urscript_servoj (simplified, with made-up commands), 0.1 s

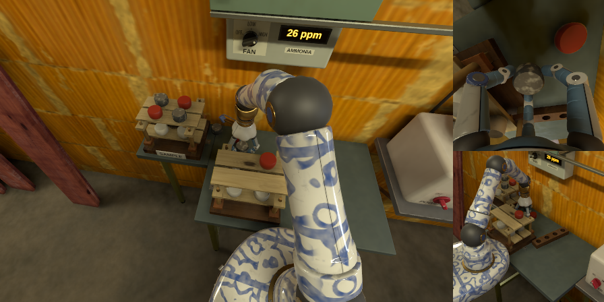R joints -35 42 -5 92 5 46 69, 499 263 878, 0 0 -100, 74 -67 0, 49, tips 0 -33 146, 29 16 146, -28 16 146. Torso joints 543. Base. Head 18 55. Camera 9 173 1556, 55 17 -82, 30 -95 0
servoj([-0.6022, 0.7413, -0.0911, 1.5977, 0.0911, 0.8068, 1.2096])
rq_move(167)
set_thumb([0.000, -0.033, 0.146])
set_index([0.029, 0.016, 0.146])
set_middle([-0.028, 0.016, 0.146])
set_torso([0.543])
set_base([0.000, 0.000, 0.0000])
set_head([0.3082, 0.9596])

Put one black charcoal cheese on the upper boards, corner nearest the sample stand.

servoj([-0.6097, 0.6554, -0.1010, 1.5725, 0.0822, 0.9206, 1.2182])
rq_move(194)
set_thumb([0.000, -0.028, 0.145])
set_index([0.024, 0.013, 0.145])
set_middle([-0.022, 0.012, 0.144])
set_base([0.000, 0.000, 0.0001])
